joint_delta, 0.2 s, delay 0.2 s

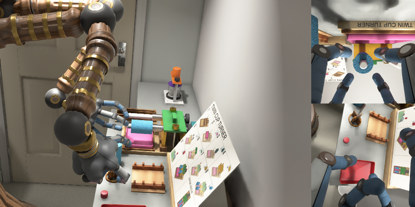R joints -14 103 110 115 -81 -99 -69, 593 -415 173, 29 50 -82, 86 -50 0, 45, tips 0 -32 179, 109 0 179, 0 32 179, 26 0 113. L joints -5 101 -146 129 -158 103 -68, 606 5 102, 93 1 -37, -27 70 -66, 72, tips 0 46 178, 46 0 179, 0 -46 179, -45 0 178. Torso joints 356. Base. Camera 644 -1269 826, 6 90 -43, 100 -3 9

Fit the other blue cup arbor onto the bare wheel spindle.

R500500500500500500500501t500500500i500500500m500500500r500500500 L530511559529554474518512t500506500i506500500m500494500r493500500 B500500500
